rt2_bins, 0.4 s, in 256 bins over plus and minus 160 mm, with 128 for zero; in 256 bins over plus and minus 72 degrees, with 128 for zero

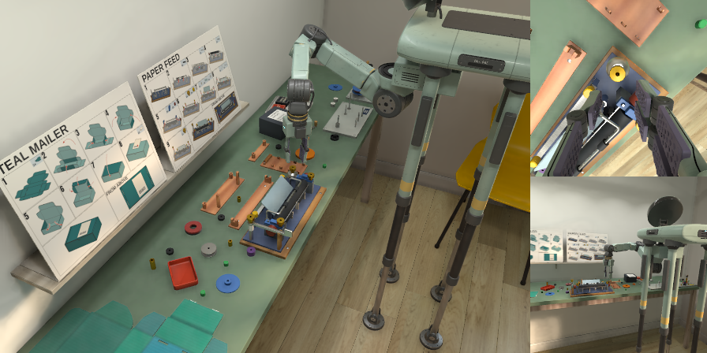R 463 313 916, 1 0 -100, -78 -62 -1, 39. Base. Camera -6 1540 1826, 34 -72 -61, -90 -43 0

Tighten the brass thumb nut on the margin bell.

0 103 151 171 128 128 155 149 128 128 128
